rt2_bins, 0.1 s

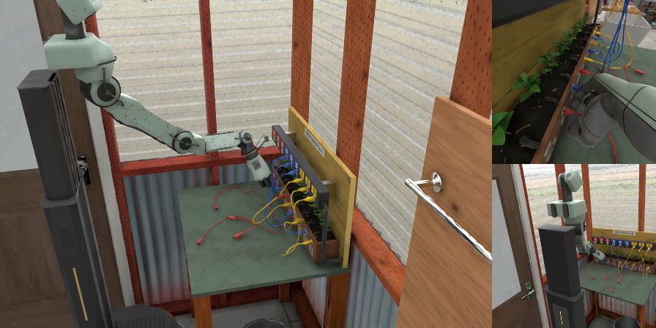R 768 189 67, 47 18 -86, 0 -98 -21, 0, tips 21 41 130, 27 67 131, 8 54 75, -13 52 67. Base. Camera 287 -1622 1121, 17 88 -45, 98 -20 -2

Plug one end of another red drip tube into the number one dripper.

0 128 128 128 128 128 128 254 128 127 129 128 129 129 128 128 128 128 128 128 128 128 128
